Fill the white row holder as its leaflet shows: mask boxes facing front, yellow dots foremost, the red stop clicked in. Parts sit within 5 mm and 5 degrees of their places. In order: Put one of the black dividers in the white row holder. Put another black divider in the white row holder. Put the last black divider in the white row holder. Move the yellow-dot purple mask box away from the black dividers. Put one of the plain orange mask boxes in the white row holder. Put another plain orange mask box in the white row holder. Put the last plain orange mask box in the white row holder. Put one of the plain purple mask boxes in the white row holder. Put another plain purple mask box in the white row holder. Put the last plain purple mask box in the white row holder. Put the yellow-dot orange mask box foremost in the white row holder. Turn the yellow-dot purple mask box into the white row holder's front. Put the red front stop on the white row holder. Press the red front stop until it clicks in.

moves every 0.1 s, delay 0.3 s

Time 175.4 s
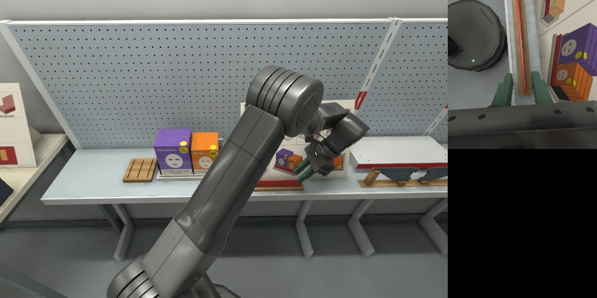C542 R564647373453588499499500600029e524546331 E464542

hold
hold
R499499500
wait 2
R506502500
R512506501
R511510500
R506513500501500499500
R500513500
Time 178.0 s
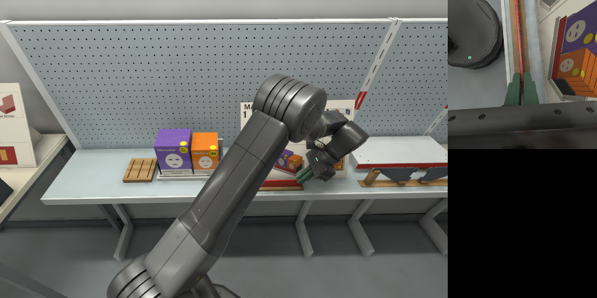C542 R567654373453588500499500600003e527551333 E464542

R499488499
R497483500501500500500
R493481500504500501500
R480482497505501501500
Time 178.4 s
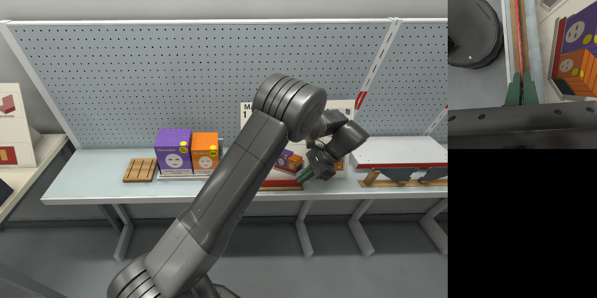C542 R567652373453588500499500600003e527550333 E464542

R463487494504501501500
R450492495503500501500
R446497498503500501500
R445499501
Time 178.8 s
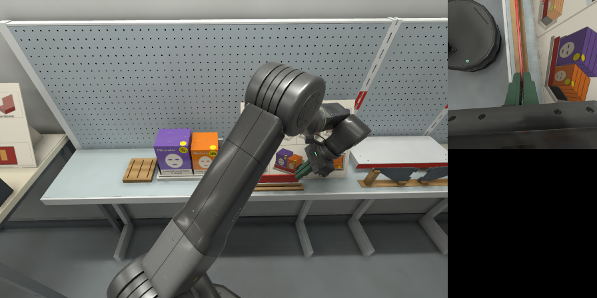C542 R561645372453588505500494600003e523544329 E464542

R445499505501499501500
R445499508502499500500
R446499510
R446499510502500501500
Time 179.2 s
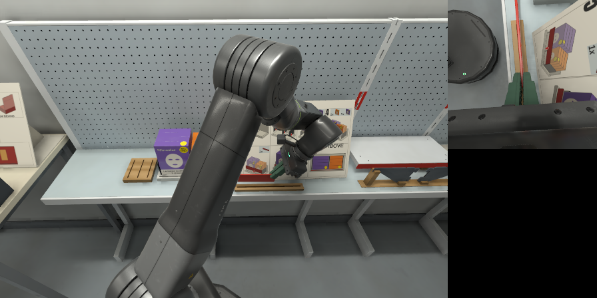C542 R538644372452588508500491600003e510533326 E464542

R446500511
R447501512
R449503512502499500500
R457505511
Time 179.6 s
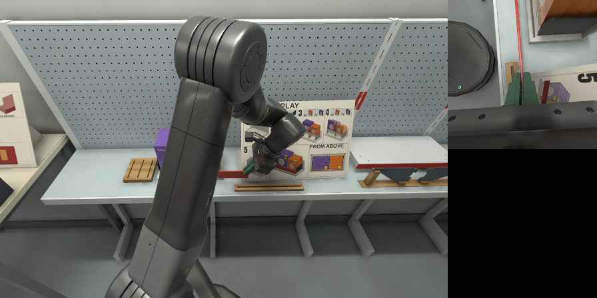C542 R515644377452587510499488599003e498527325 E464542

R471507508
R484507505501500501500
hold
R499500500
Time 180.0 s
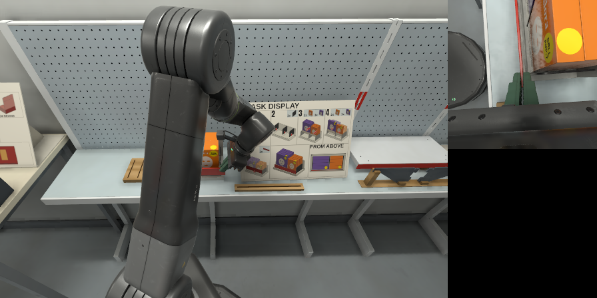C542 R495646382452587511498487599003e487524326 E464542

hold
hold
R500502501
R500505503
R499506502
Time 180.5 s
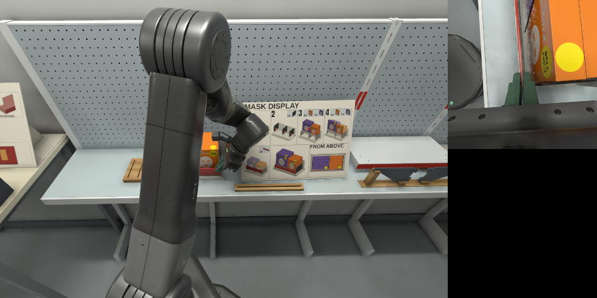C542 R493648383452587512499486599003e486525328 E464542

R499505500
R499503499
R499502500500500499500
R499502500
